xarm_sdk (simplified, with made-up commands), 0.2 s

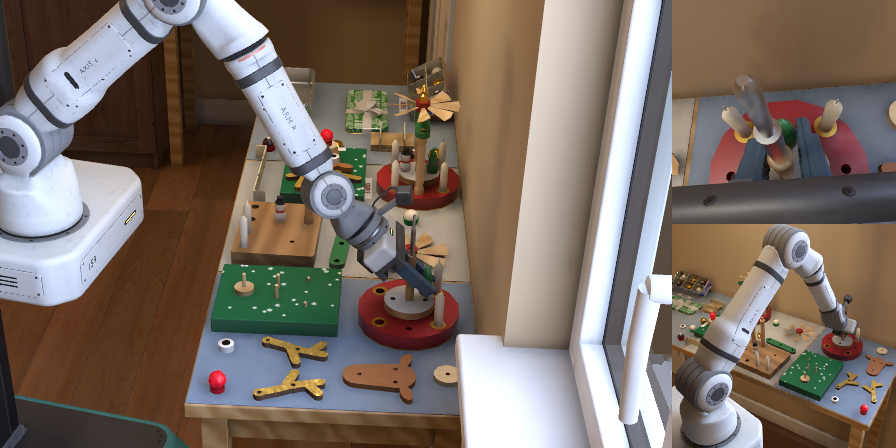R 725 5 74, 70 15 -70, 21 -98 0, 20. Camera 940 -1465 1052, -21 84 -51, 97 25 2
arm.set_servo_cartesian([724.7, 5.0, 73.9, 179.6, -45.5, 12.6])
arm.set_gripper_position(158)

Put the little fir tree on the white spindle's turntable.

arm.set_servo_cartesian([724.4, 6.1, 71.5, 179.4, -45.8, 12.8])
arm.set_gripper_position(107)
